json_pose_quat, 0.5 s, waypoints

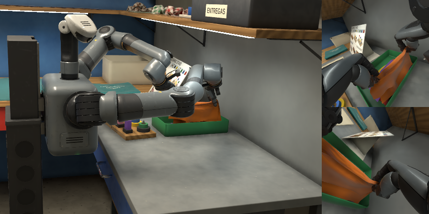R 703 127 133, 38 11 -92, 22 95 21, 0, tips 13 39 122, 24 50 125, 6 58 121, -14 43 56. L 525 136 131, 39 -10 -92, -43 -90 -9, 0, tips 12 -44 121, 24 -53 126, 6 -61 121, -14 -43 56. Base. Camera -148 -1466 549, 34 91 -24, 94 -34 5
{"right": {"position": [0.703, 0.127, 0.133], "rotation": [0.183, 0.127, 0.971, 0.082], "gripper": 0.000, "thumb": [0.013, 0.039, 0.122], "index": [0.024, 0.050, 0.125], "middle": [0.006, 0.058, 0.121], "ring": [-0.014, 0.043, 0.056]}, "left": {"position": [0.525, 0.136, 0.131], "rotation": [0.003, 0.953, -0.223, 0.206], "gripper": 0.000, "thumb": [0.012, -0.044, 0.121], "index": [0.024, -0.053, 0.126], "middle": [0.006, -0.061, 0.121], "ring": [-0.014, -0.043, 0.056]}, "base": [0.000, 0.000, 0.000]}

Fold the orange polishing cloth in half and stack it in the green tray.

{"right": {"position": [0.703, 0.127, 0.130], "rotation": [0.182, 0.126, 0.972, 0.078], "thumb": [0.020, 0.065, 0.110], "index": [0.022, 0.031, 0.116], "middle": [0.006, 0.055, 0.120], "ring": [-0.013, 0.042, 0.056]}, "left": {"position": [0.525, 0.139, 0.125], "rotation": [0.006, 0.954, -0.222, 0.202], "thumb": [0.021, -0.070, 0.109], "index": [0.022, -0.031, 0.116], "middle": [0.006, -0.058, 0.120], "ring": [-0.013, -0.042, 0.057]}}
